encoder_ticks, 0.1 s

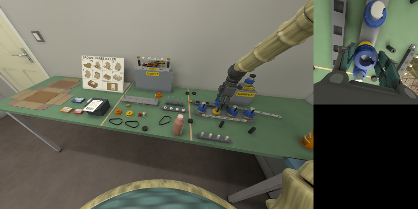R joints 151 19 -14 106 -15 -42 -84, 673 -478 990, 0 0 -100, -96 29 0, 61. Torso joints 597. Base. Camera 135 -5 1455, 76 -4 -65, -5 -100 0
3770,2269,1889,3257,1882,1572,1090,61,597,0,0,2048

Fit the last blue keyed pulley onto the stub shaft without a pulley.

3768,2270,1889,3260,1881,1577,1091,55,597,0,0,2048
